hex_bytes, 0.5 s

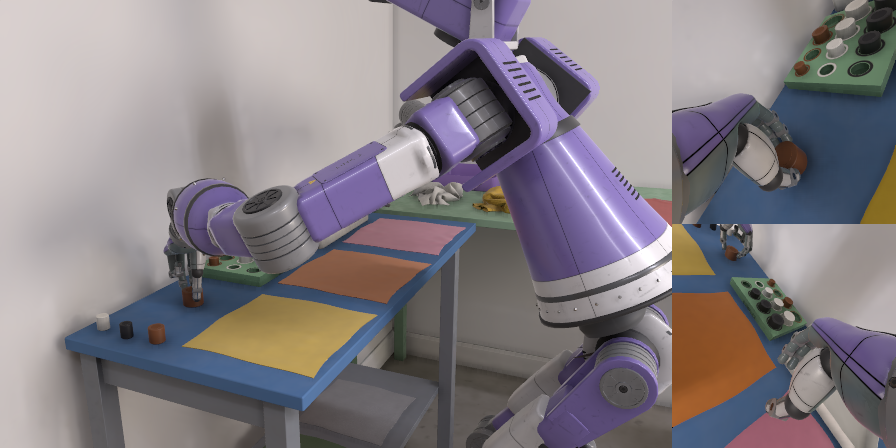R 79 361 1449, 0 100 0, -100 0 -5, 50, tips 15 14 124, 23 79 125, 6 79 125, -10 40 66. L -289 455 1148, 0 100 0, 47 0 -88, 33, tips 15 -23 124, 24 -70 125, 6 -71 125, -10 -41 60. Base. Camera 484, -1 27 96, 100 2 0

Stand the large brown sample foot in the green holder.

8008008008008008007B48008008008008008008008008008008008008137F5655800800800CFC8008008008008008008008008008007F37EC800800800
